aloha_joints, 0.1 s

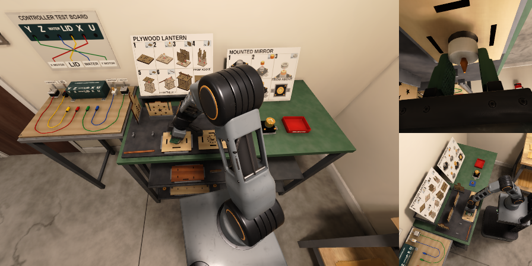R joints -16 28 115 40 33 81, 465 185 61, 6 38 -92, -99 14 -1, 35. Torso joints 520. Camera 12 152 679, 59 -12 -80, -20 -98 0
[-0.281, 0.491, 2.010, 0.696, 0.577, 1.415, 0.37, 0.520]

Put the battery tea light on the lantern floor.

[-0.282, 0.496, 2.014, 0.705, 0.570, 1.405, 0.01, 0.520]
